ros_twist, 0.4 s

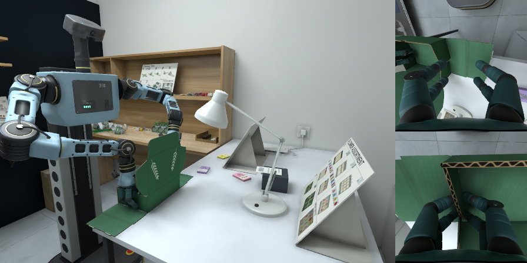R 434 -101 764, 15 0 -99, -3 100 0, 0, tips 19 -5 129, 19 9 129, -19 5 129, -19 -9 131. L 380 216 853, 15 -41 -90, 1 91 -41, 50, tips 18 33 131, 19 -33 131, -19 -33 131, -19 33 131. Base. Camera 1018 -639 1212, -48 85 -21, 87 49 1

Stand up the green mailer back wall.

right_twist: {linear: {x: 0.000, y: 0.000, z: 0.000}, angular: {x: 0.00, y: 0.00, z: 0.00}}
right_gripper: {position: 0.000}
right_thumb: {thumb_x: 0.000, thumb_y: 0.000, thumb_z: 0.000}
right_index: {index_x: 0.000, index_y: 0.000, index_z: 0.000}
right_middle: {middle_x: 0.000, middle_y: 0.000, middle_z: 0.000}
right_ring: {ring_x: 0.000, ring_y: 0.000, ring_z: 0.000}
left_twist: {linear: {x: -0.047, y: 0.070, z: -0.096}, angular: {x: -0.57, y: 0.25, z: -0.11}}
left_gripper: {position: 0.050}
left_thumb: {thumb_x: 0.000, thumb_y: 0.000, thumb_z: 0.000}
left_index: {index_x: 0.000, index_y: 0.000, index_z: 0.000}
left_middle: {middle_x: 0.000, middle_y: 0.000, middle_z: 0.000}
left_ring: {ring_x: 0.000, ring_y: 0.000, ring_z: 0.000}
cmd_vel: {linear: {x: 0.000, y: 0.000}, angular: {z: 0.000}}
